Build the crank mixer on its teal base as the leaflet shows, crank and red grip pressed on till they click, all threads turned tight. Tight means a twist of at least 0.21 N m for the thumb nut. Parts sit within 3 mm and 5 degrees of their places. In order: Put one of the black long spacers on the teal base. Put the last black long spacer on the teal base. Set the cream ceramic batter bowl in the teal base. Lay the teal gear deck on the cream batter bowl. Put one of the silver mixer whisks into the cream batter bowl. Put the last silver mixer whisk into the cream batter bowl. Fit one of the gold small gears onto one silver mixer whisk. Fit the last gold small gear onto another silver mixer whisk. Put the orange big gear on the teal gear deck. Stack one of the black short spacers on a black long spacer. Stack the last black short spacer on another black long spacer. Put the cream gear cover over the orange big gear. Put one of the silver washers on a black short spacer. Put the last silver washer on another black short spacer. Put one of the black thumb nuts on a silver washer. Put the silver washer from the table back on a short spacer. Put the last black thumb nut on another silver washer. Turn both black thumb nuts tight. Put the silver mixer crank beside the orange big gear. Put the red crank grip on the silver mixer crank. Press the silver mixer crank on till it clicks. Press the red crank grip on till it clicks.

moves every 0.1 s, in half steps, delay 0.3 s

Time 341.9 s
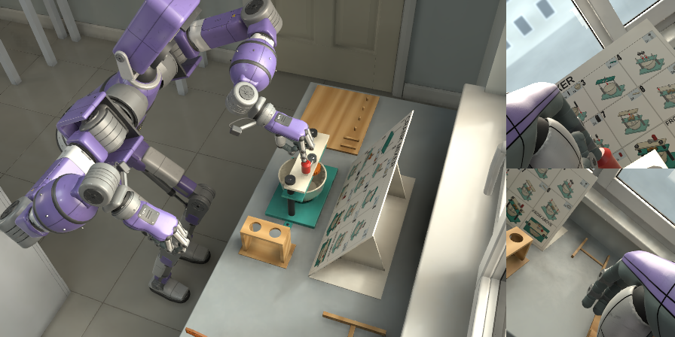C548 R431753431500600500595500469040t515519624i523574625m506574625r490540566e347746445 L511763500532594486413535536000t521456580i517450625m506456574r490460567e489715589

L507514503
L507506503i500504499
L506500502i500504499
L506494502i500504499
L505486504i500502499e494484504
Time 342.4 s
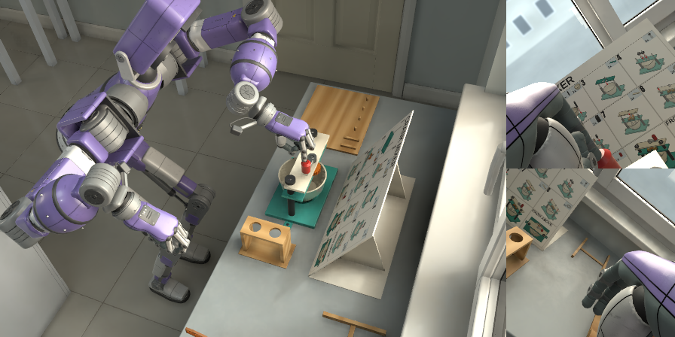C548 R431753431500600500595500469040t515519624i523574625m506574625r490540566e347746445 L512763499531594486413534536000t521456580i517451625m506456574r490460567e489715589

L504474506i500499500e494482508
L506468507i500499500e495484511
L507480505
L504492502i500498501
Li500498501
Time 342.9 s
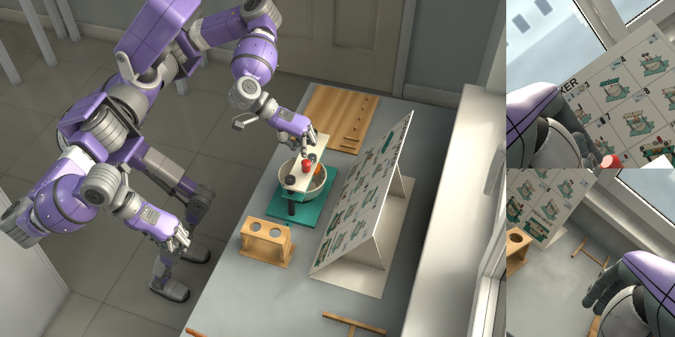C548 R432753431500600500595500469040t515519624i523574625m506574625r490540566e347746445 L513760500530594487413533536000t521457580i518456623m506456574r490460567e489713590

hold
L503502499i499498501
L516510487
L529522477
L529534477
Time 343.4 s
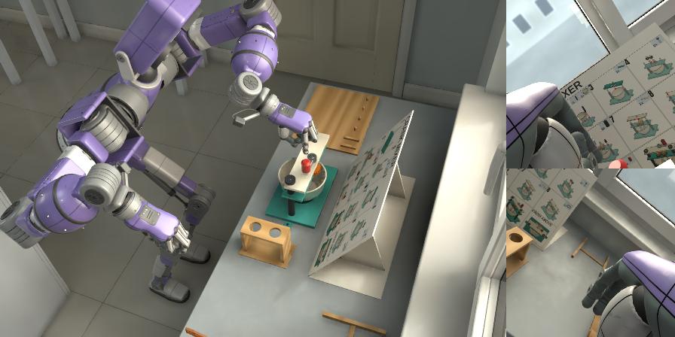C548 R432753431500600500595500469040t515519624i523574625m506574625r490540566e347746445 L513757501530595487413533536000t521456580i518454624m506456574r490460567e488712591

L519540486
L504532495
L496520500
L492510503
L491504505
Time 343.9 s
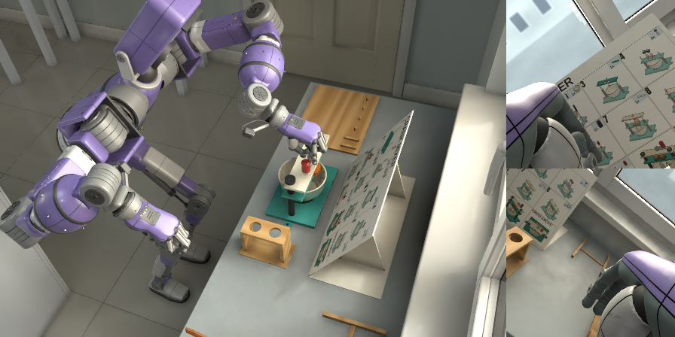C548 R432753431500600500595500469040t515519624i523574625m506574625r490540566e347746445 L519764497530595488413532536000t521456580i517454624m506456574r490460567e490717587

hold
hold
L505494498
L505484498e496488500
L495468502e492478503
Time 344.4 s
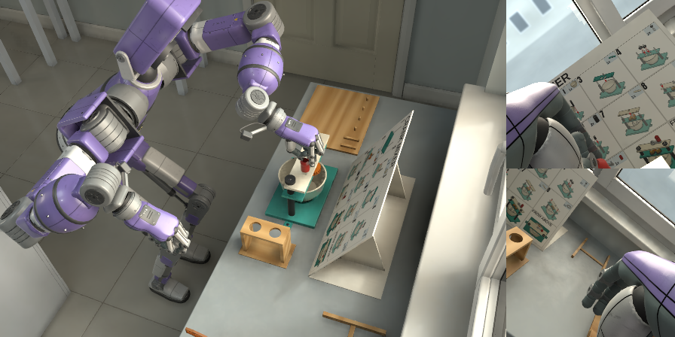C548 R432753431500600500595500469040t515519624i523574625m506574625r490540566e347746445 L517766498530594487413533536000t521456580i517453624m506456574r490460567e490718588

L482460508e491474507
L476464512
L475478514
L484490508
hold
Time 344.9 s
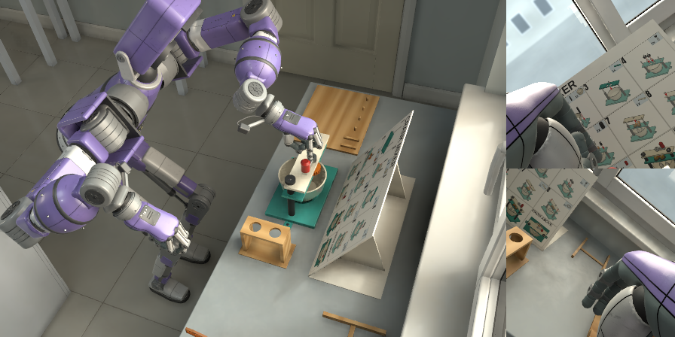C548 R432753431500600500595500469040t515519624i523574625m506574625r490540566e347746445 L515759498530594487413533536000t521456580i517454624m506456574r490460567e489714588

L500500500
hold
L499498502
L498486514
L498472532
L496454552e502488553
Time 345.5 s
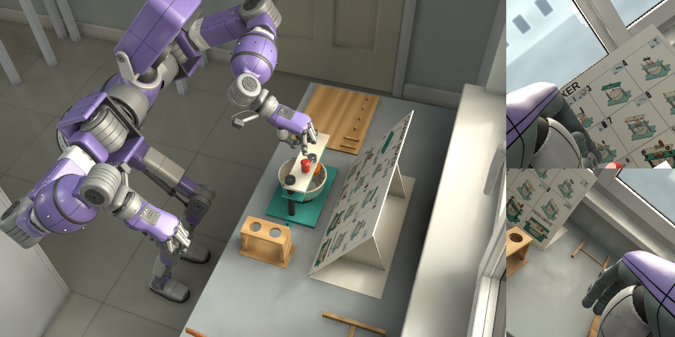C548 R432753431500600500595500469040t515519624i523574625m506574625r490540566e347746445 L513757500530595487413533536000t521456580i517454624m506456574r490460567e488712590

L495442565e504494564
L496436572e505502567
L497438570e504504564
L497450555e501502550
L497468538e500504530
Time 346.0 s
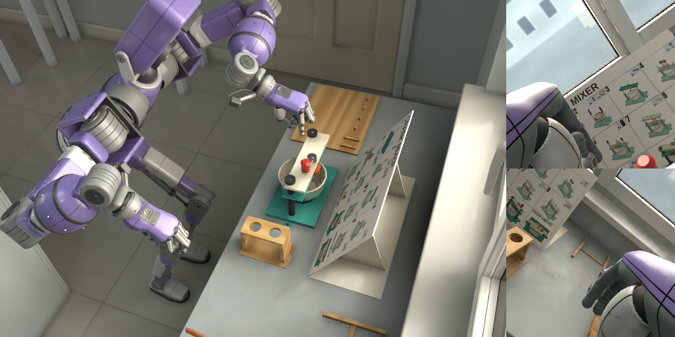C548 R432753431500600500595500469040t515519624i523574625m506574625r490540566e347746445 L512747511530594487413533536000t521456580i517454624m506456574r490460567e489710600

L499484519e500504515
Le500502504
hold
hold
Lt500499502i499496501m500500501
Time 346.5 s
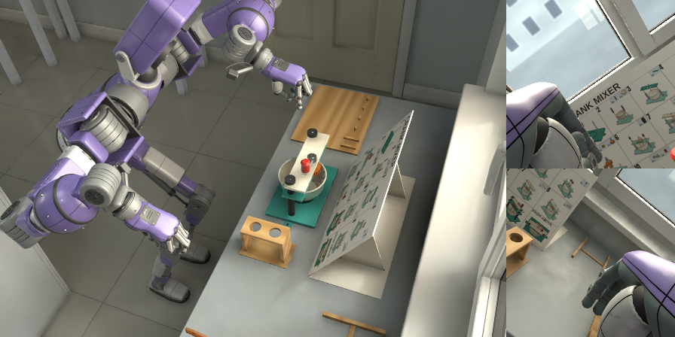C548 R432753431500600500595500469040t515519624i523574625m506574625r490540566e347746445 L511737522530594487413533536000t521456580i517454624m506456574r490460567e489711611

L500500500t499501515i498481504m499499511
Lt497517537i499462504m499486534
Lt495545541i503454502m499456547
Lt496551527i505460498m500443537
Li504473496m501454517
Lt499519498i505485496m501474502
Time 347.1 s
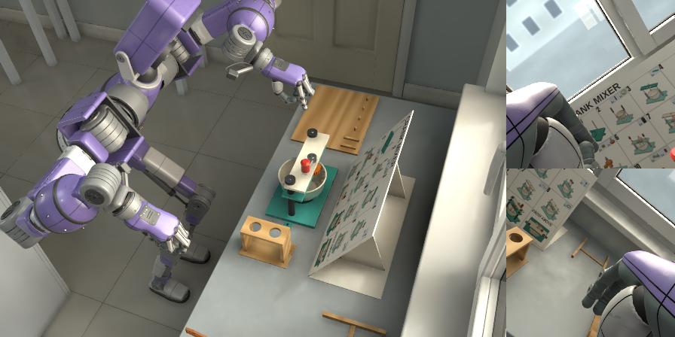C548 R432753431500600500595500469040t515519624i523574625m506574625r490540566e347746445 L511737522530595487413533536007t519463607i516431629m505451598r490460567e489711611

hold
hold
hold
hold
hold
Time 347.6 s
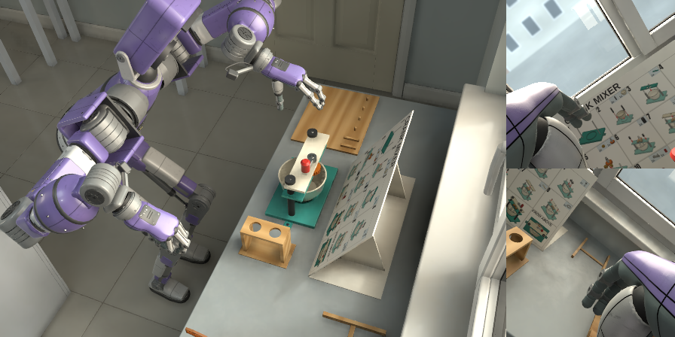C548 R432753431500600500595500469040t515519624i523574625m506574625r490540566e347746445 L511737522530595487413533536096t515511623i524394624m506394625r490460567e489711611

hold
hold
hold
hold
hold
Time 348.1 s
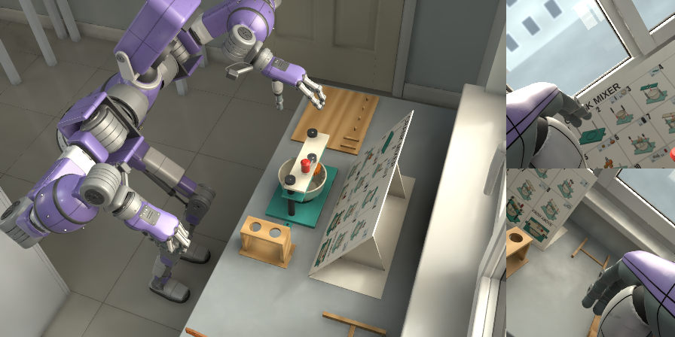C548 R432753431500600500595500469040t515519624i523574625m506574625r490540566e347746445 L511737522530595487413533536096t515512623i524394624m506393625r490460567e489711611

hold
hold
hold
hold
hold
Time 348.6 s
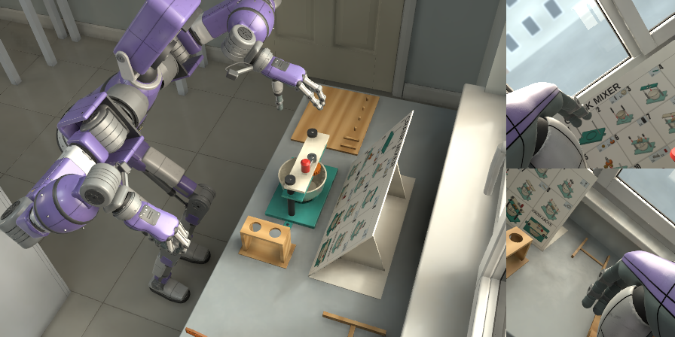C548 R432753431500600500595500469040t515519624i523574625m506574625r490540566e347746445 L511737522530595487413533536096t515512623i524394624m506393625r490460567e489711611

done
